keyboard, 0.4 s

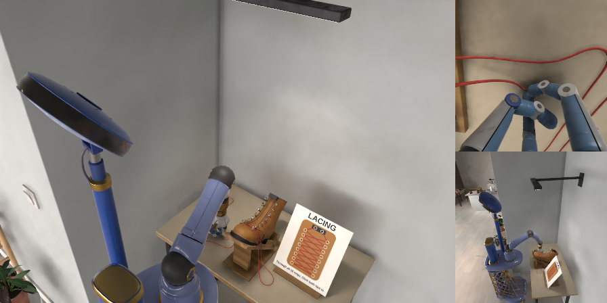R -8 1364 1238, -1 100 -1, -61 0 79, 11, tips 0 28 99, 6 -1 134, -6 -2 133. Base. Camera 2174, 1 57 82, 100 -2 0

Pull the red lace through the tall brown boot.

> f1 s1 x3 thumb 0 -1 -1
